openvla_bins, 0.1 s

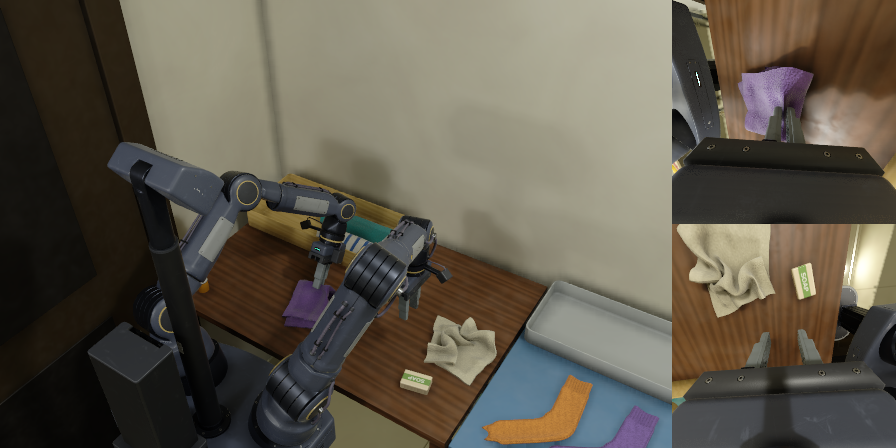R 174 202 1660, 0 83 56, -57 46 -68, 39. L -48 165 1925, -27 94 20, 51 -4 86, 6. Base. Camera 1376, -5 -78 -63

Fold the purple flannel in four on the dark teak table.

128 128 128 128 128 128 90 129 128 129 128 128 128 18 128 128 128
